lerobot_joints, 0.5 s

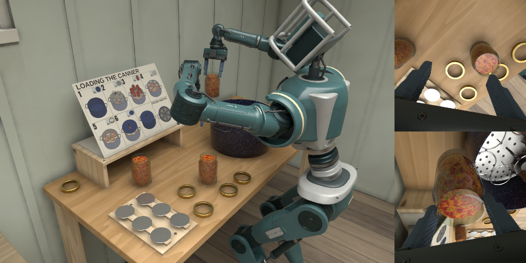R joints 111 21 -99 50 -55 98 -76, 572 -134 319, -10 32 -94, -95 -31 0, 66. L joints 127 61 -110 118 110 -93 -3, 379 260 253, 1 2 -100, -85 -53 -1, 80. Torso joints 309. Base. Camera -337 1091 765, 57 -69 -45, -77 -64 1
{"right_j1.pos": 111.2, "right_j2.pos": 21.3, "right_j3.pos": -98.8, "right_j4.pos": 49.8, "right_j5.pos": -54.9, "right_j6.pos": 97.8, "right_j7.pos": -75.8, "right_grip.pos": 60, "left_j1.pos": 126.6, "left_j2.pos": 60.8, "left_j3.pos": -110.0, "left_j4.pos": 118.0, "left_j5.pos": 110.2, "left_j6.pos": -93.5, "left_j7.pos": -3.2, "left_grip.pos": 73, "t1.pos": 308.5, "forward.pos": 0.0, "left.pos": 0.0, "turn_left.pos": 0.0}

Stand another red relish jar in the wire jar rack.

{"right_j1.pos": 112.4, "right_j2.pos": 20.6, "right_j3.pos": -95.5, "right_j4.pos": 59.7, "right_j5.pos": -53.5, "right_j6.pos": 108.5, "right_j7.pos": -103.7, "right_grip.pos": 51, "left_j1.pos": 126.7, "left_j2.pos": 60.8, "left_j3.pos": -110.0, "left_j4.pos": 118.0, "left_j5.pos": 110.2, "left_j6.pos": -93.5, "left_j7.pos": -3.2, "left_grip.pos": 73, "t1.pos": 308.1, "forward.pos": 0.0, "left.pos": 0.0, "turn_left.pos": 0.0}
